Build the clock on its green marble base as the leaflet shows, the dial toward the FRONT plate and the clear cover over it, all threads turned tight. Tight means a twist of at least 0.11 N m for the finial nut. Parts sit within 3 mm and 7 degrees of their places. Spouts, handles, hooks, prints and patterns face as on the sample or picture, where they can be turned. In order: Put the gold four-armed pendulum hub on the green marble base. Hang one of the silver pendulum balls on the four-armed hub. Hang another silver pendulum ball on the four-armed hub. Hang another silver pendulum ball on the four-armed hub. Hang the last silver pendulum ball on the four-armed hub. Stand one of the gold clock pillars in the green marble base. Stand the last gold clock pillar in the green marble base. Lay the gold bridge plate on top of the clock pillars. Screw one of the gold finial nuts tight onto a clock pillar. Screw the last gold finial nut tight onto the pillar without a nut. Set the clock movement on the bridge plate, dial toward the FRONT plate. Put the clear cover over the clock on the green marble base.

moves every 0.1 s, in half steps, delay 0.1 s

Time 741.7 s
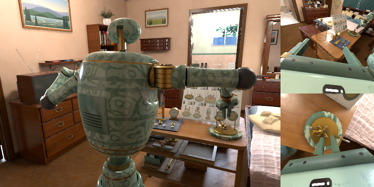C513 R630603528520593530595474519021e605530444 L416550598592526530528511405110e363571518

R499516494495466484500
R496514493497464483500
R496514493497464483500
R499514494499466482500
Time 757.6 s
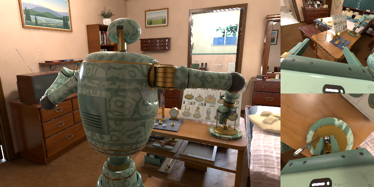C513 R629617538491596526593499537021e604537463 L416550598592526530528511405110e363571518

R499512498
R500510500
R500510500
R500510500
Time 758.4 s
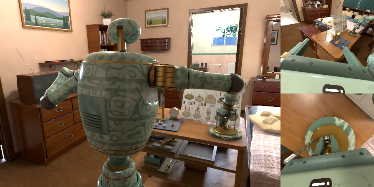C513 R629621538491596526593499537021e604539464 L416550598592526530528511405110e363571518

R499502498501500502510
R500502500501500502509
R500500500
hold
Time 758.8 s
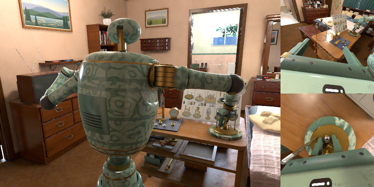C513 R629621538490596526593500537030e604540464 L416550598592526530528511405110e363571518

R500494500
R500482500
R500464500
R499438498
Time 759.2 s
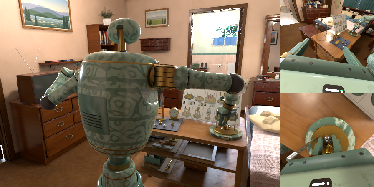C513 R629619538490596526593500537030e604539464 L416550598592526530528511405110e363571518

R502414499
R500396500
R494392501
R479402501e500450481
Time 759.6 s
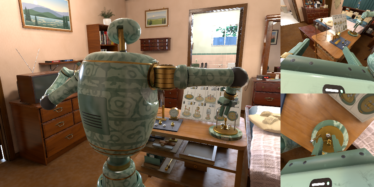C513 R629601538490596527593499537030e605531460 L416550598592526530528511405110e363571518

R457428502503500501500
R424466505504498502500
R401498505505498504500
R390514507506498503500
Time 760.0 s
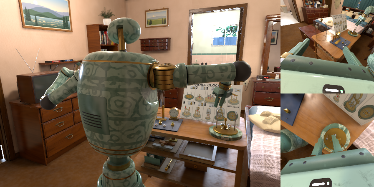C513 R617589539490595528593499538030e605524455 L416550598592526530528511405110e363571518

R386522507506498503500
R386524507506496503500
R384524508505496504500
R386524507505498504500
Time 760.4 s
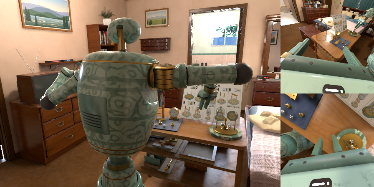C513 R594593541488594532592499539030e605526452 L416550598592526530528511405110e363571518

R386524507506498503500e500512523
R387526509506498503500e500512535
R388530511508498505500e497518546
R390538514506498506500
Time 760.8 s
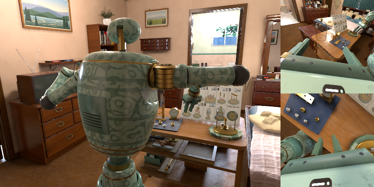C513 R570599543485592536592499540030e605529457 L416551598592526530528511405110e363571518

R392542517506496503500
R396552520506496503500
R409558523506498503500
R427562527505498504500
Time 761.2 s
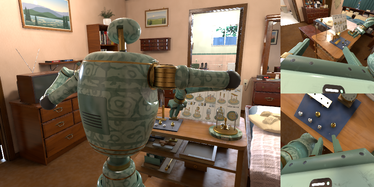C513 R548608547482590539591499542030e603536470 L416550598592526530528511405110e363571518

R449558528504498502500
R471544522503500501500
R488528512
R498512504
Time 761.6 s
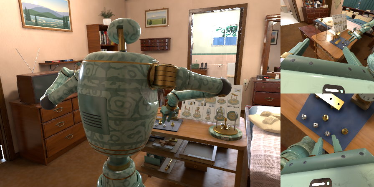C513 R539619552481589541590500543030e599546481 L416550598592526530528511405110e363571518

hold
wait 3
R501498502
hold
R501498502
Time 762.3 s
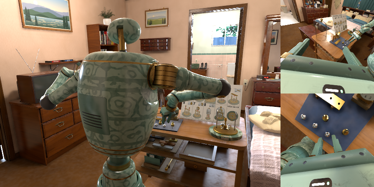C513 R539620552481589541590499543030e598548481 L416550598592526530528511405110e363571518

hold
hold
R499508503
R497518506e494506510
R493530511e489514516
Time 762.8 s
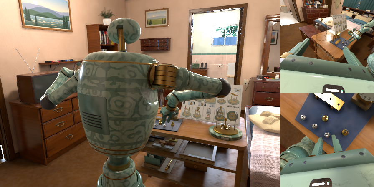C513 R539620553481589541590499543030e598548482 L416550598592526530528511405110e363571518

R491538517e485522518
R492536514
R494524510
R497510506
